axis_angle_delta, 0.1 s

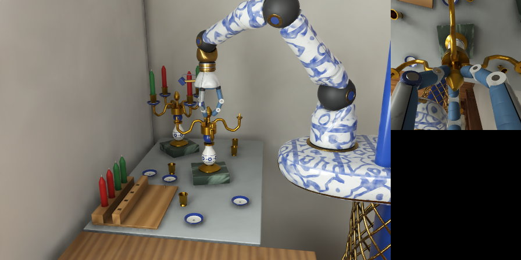R 483 -64 1058, 0 1 -100, -29 -96 -1, 21, tips 0 -18 146, 14 9 146, -19 7 147. Base. Camera 258 1178 1395, 21 -93 -30, -98 -21 -3

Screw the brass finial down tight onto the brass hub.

position: -0.1 -0.2 0.0; rotation: 0.00 0.02 -1.00 29.1; gripper: 0.6; thumb: 0.0 1.3 -0.6; index: -1.9 -0.4 -1.0; middle: 1.9 -0.7 -0.9
base: 0.0 0.0 0.0
